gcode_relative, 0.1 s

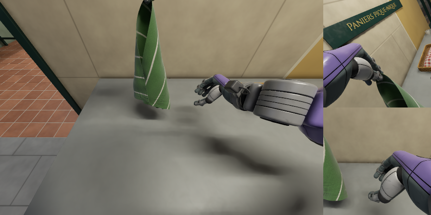R 484 -125 172, 27 52 -81, 95 -26 15, 35, tips 15 22 125, 21 72 125, 4 72 125, -12 73 122. L 537 34 423, 32 -35 -88, -60 64 -48, 0, tips 17 -46 125, 22 -56 127, 3 -52 127, -13 -47 122. Base. Head 0 49. Camera 178 0 463, 66 0 -75, 0 -100 0

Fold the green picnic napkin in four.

T1 G91 G1 X5.8 Y1.5 Z-0.5 A1.3 B-0.6 C-1.1 S35.5
T2 G91 G1 X7.8 Y-1.5 Z3.4 A0.0 B0.1 C0.6 S0.0
